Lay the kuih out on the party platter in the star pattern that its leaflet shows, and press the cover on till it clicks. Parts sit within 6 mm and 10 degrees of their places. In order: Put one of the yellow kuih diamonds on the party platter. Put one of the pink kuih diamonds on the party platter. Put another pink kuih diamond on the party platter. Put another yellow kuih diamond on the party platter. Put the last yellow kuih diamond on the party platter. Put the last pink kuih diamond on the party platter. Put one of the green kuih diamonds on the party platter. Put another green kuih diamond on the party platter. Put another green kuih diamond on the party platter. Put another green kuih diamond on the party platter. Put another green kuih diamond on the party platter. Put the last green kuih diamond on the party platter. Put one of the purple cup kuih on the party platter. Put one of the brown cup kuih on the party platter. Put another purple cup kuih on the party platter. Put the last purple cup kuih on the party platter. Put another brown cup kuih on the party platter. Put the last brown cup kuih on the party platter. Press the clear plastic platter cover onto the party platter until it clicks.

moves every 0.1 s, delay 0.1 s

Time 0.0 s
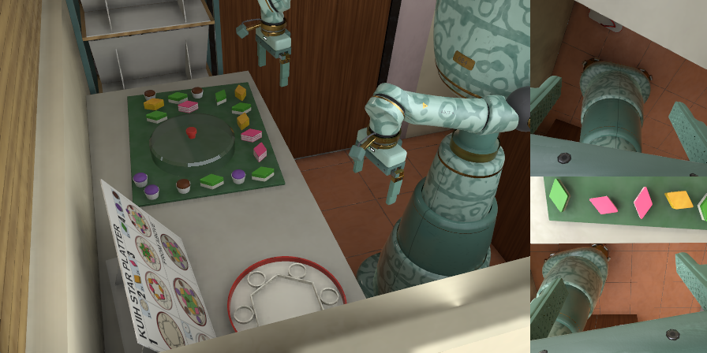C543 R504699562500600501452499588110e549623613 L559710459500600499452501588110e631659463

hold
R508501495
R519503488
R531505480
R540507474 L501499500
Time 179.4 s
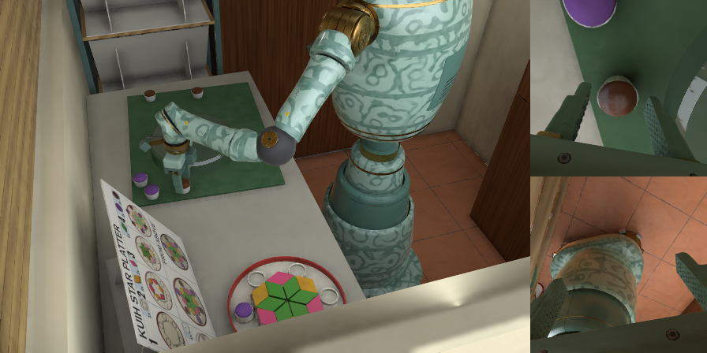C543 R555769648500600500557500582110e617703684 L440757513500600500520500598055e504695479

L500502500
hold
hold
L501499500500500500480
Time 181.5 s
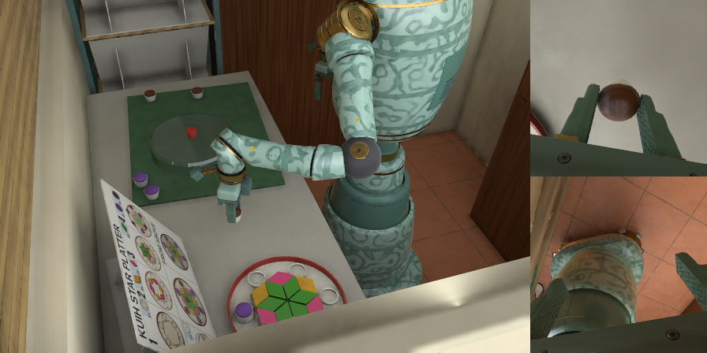C543 R555769648500600500557500582110e617703684 L481748472499600500521500598039e553687460

L541495461e544510516
L541496462e539512519
L541497462e534510519
L541498462e530505516
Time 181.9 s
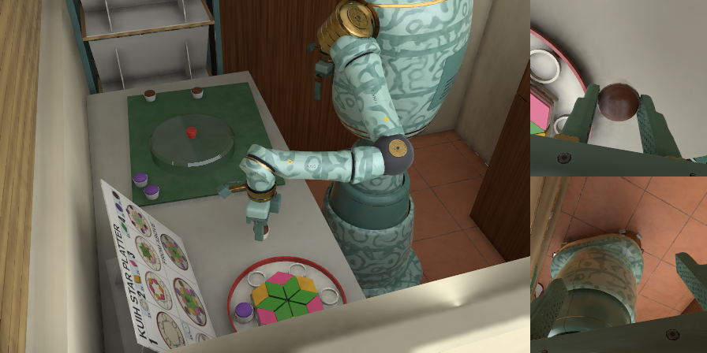C543 R555769648500600500557500582110e617703684 L498746455499600500521500598039e571691467

L540498462e526500513
L540499462e519507516
L541501462e515509516
L541503463e512504511
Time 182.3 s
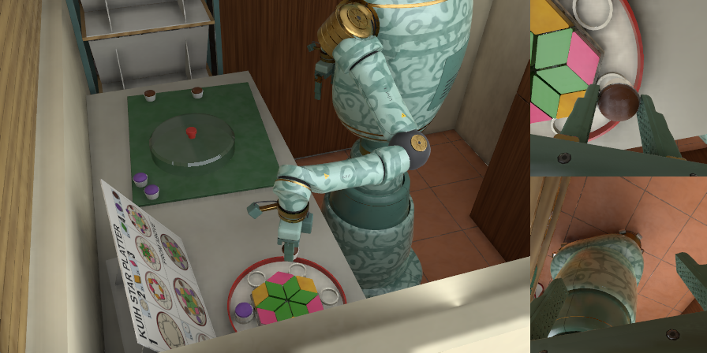C543 R555769648500600500557500582110e617703684 L518746436499600501521500598039e580693473

L539503463e511499507
L536505466499499500500e506500504
L531508472e503501503
L520511482e499504503
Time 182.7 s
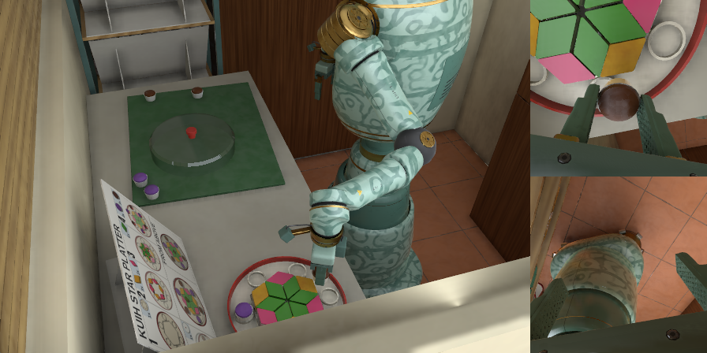C543 R555769648500600500557500582110e617703684 L531748424499600500520500598039e583693475

L509513492
L503509498
L500503500
L500500500
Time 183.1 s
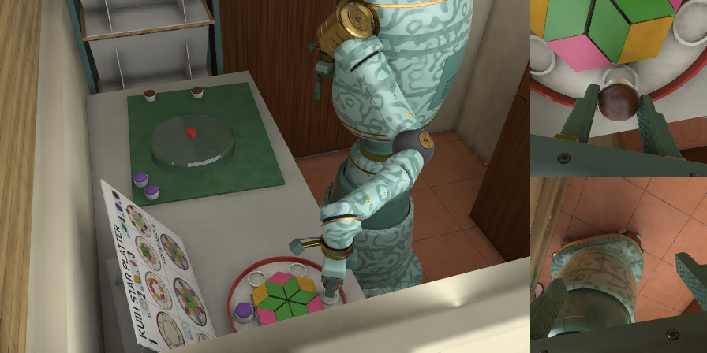C543 R555769648500600500557500582110e617703684 L533751422500600500520500598039e582695476

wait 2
L500502501
L500505502
L501509502
L500511501
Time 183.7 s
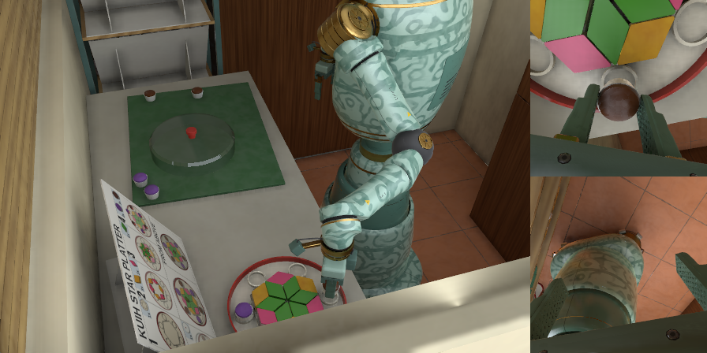C543 R555769648500600500557500582110e617703684 L533753422500600500520500598039e582696477

L500512500
L500511500
L500509500
L500506500
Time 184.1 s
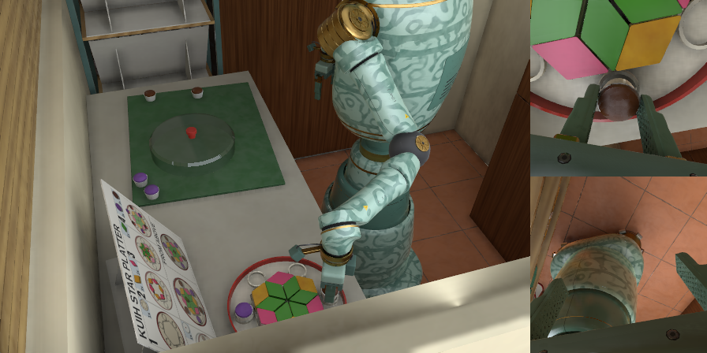C543 R555769648500600500557500582110e617703684 L533758422500600500520500598039e580698478

L500503500
hold
hold
L500500500500500500514
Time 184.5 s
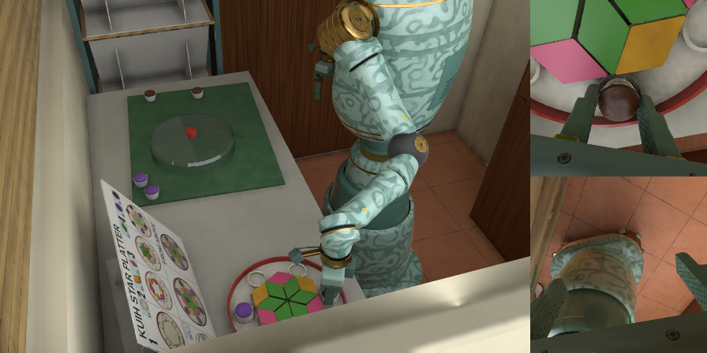C543 R555769648500600500557500582110e617703684 L533759422500600500520500598039e580699478

L500500500500500500508
hold
hold
L500498500
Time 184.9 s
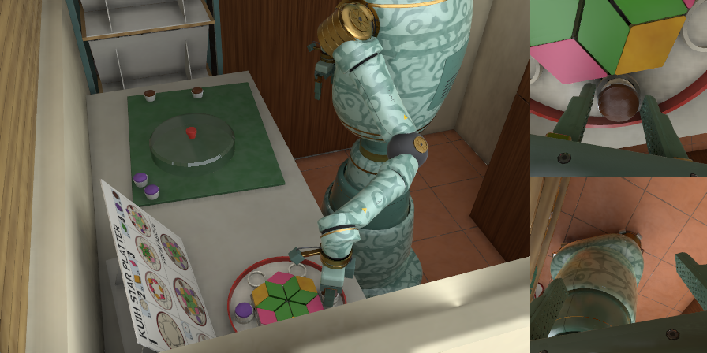C543 R555769648500600500557500582110e617703684 L533760422500600500520500598047e580699478

L500490500
L499482500
L494482505500502500500e503496498
L486487510500504500508
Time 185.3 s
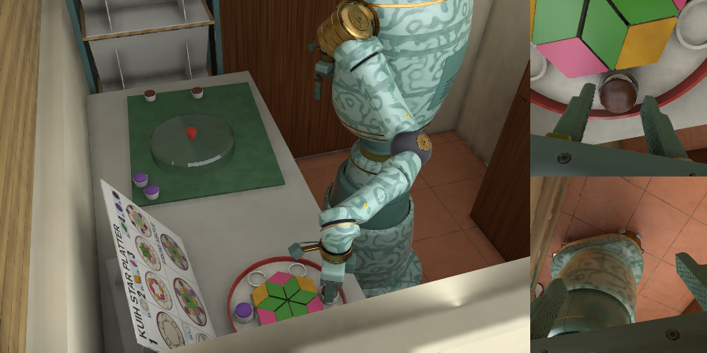C543 R555769648500600500557500582110e617703684 L531753424499600499522501598049e582696477

L473491519500507500500
L463492526500510500500
L458493531501511500500e487502493
L457493532501512500500e483503492
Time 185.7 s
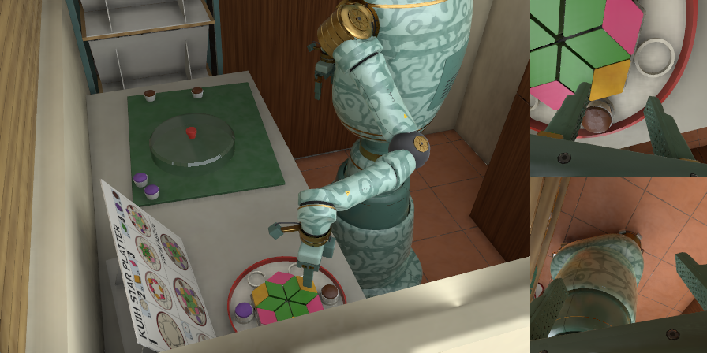C543 R555769648500600500557500582110e617703684 L518750433500600499534501594055e578697475

L456494532501513500500e480502490
L456494531501513500500e477500488
L457494531500514500500e474500488
L457494532500514500500e471501489
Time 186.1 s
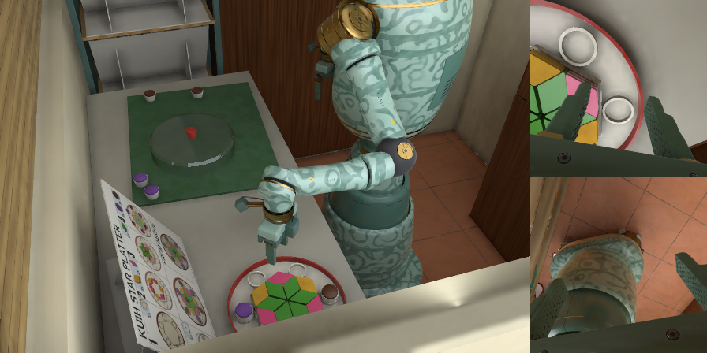C543 R555769648500600500557500582110e617703684 L499747447500600499552501586055e568697470

L457494532501514500500e467500489
L456494532501515500500e464499489
L457495531500515500500e462499491
L456495531501514501500e460498494
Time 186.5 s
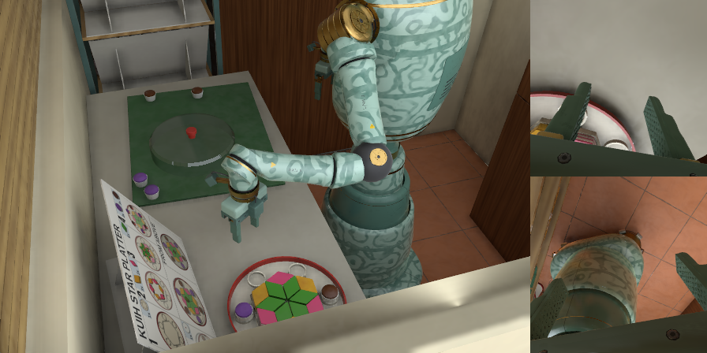C543 R555769648500600500557500582110e617703684 L478745463500600499571501570055e553697466

L456495531501515501500e457497496
L456495532500515500500e455497499
L457496532500514500500
L456496532501514501500
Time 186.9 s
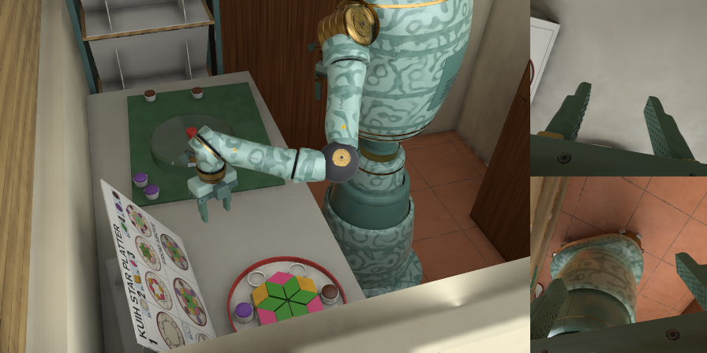C543 R555769648500600500557500582110e617703684 L461743475501600499583500555055e533695465

L456498533501515501500
L456498533501514501500e454496514
L456499533501513501500e455497519
L456500533501513501500e455497523
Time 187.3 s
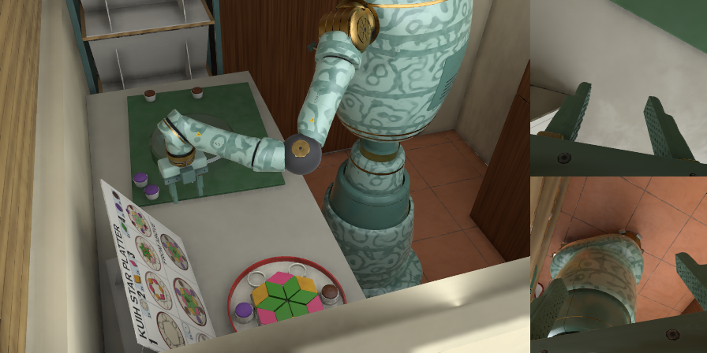C543 R555769648500600500557500582110e617703684 L443742490500600499593500537055e512692471

L456501532500513501500e457500529
L457502532501512501500e460503536
L461505530501511501500e466505539
L467507526500509502500
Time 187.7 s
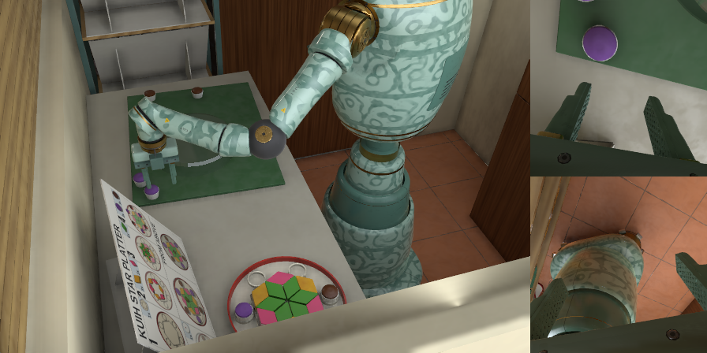C543 R555769648500600500557500582110e617703684 L425744502501600499598499520055e495692485

L479510518500506502500
L491511509
L498508503
hold
